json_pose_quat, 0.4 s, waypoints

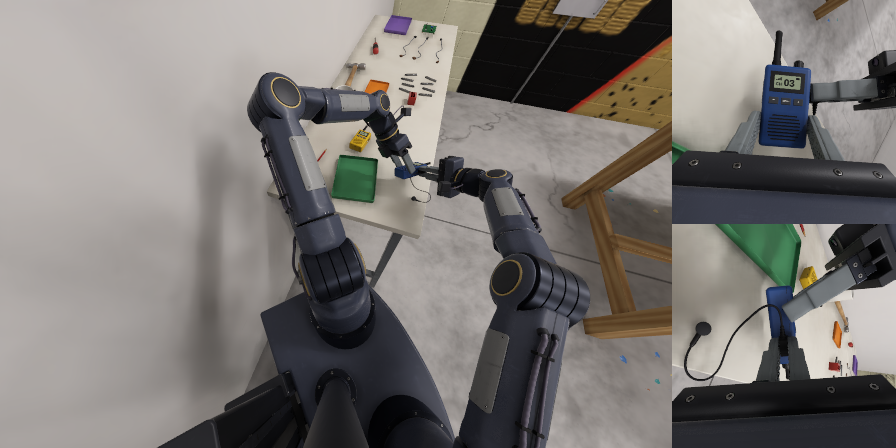R 491 407 89, -14 85 -51, 10 53 84, 9. L 450 454 84, 38 -49 -79, 0 -85 52, 55. Camera 2 63 660, 22 45 -87, 90 -44 0
{"right": {"position": [0.491, 0.407, 0.089], "rotation": [0.086, -0.010, -0.869, -0.487], "gripper": 0.009}, "left": {"position": [0.450, 0.454, 0.084], "rotation": [0.268, 0.944, 0.050, 0.185], "gripper": 0.055}}

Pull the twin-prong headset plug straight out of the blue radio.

{"right": {"position": [0.490, 0.404, 0.090], "rotation": [0.084, -0.014, -0.869, -0.487], "gripper": 0.000}, "left": {"position": [0.450, 0.454, 0.085], "rotation": [0.270, 0.943, 0.050, 0.188], "gripper": 0.045}}
